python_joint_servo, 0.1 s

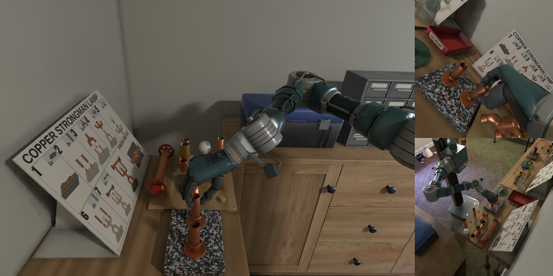R joints 105 67 -107 123 47 -54 58, 558 -201 915, 27 -5 -96, 94 21 25, 15, tips 14 30 124, 22 60 125, 4 59 125, -10 40 66, -21 39 59. Torso joints 574. Base. Camera 592 259 1327, -11 -88 -46, -99 11 3
arm.servo_j([1.838, 1.174, -1.867, 2.139, 0.824, -0.949, 1.011])
arm.gripper.move(0.015)
arm.move_thumb(0.014, 0.030, 0.124)
arm.move_index(0.022, 0.060, 0.125)
arm.move_middle(0.004, 0.059, 0.125)
arm.move_ring(-0.010, 0.040, 0.066)
arm.move_little(-0.021, 0.039, 0.059)
torso.move(0.574)
base.move(0.000, 0.000, 0.000)

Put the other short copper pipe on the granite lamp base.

arm.servo_j([1.814, 1.176, -1.871, 2.139, 0.790, -0.937, 1.029])
arm.gripper.move(0.000)
arm.move_thumb(0.017, 0.045, 0.119)
arm.move_index(0.021, 0.049, 0.121)
arm.move_middle(0.004, 0.057, 0.125)
arm.move_little(-0.021, 0.039, 0.060)
